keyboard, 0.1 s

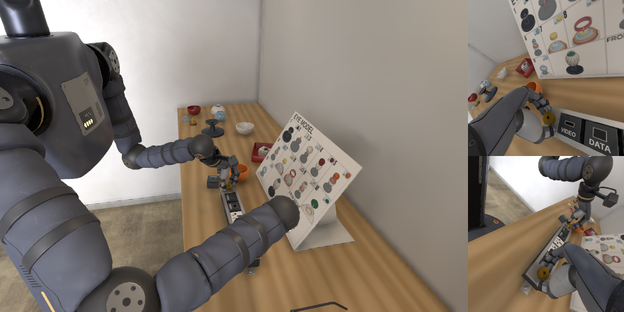R 35 548 489, 0 100 0, -39 0 92, 23, tips 16 28 125, 24 66 126, 6 66 125, -10 40 66, -21 39 60. L -22 549 770, 1 100 0, -58 0 -82, 26, tips 14 -25 125, 24 -66 125, 6 -66 125, -10 -40 66, -21 -39 60. Base. Camera 610, 0 49 87, 100 1 0

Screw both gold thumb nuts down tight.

R> s1 e9 x17 thumb 0 6 -2 index 0 -2 0 middle 0 -2 0 ring 0 0 -2 little 1 0 -2 L> w1 e9 x17 thumb 1 -6 -2 index -1 2 -1 middle 0 3 -1 ring 0 0 -3 little -1 0 -1
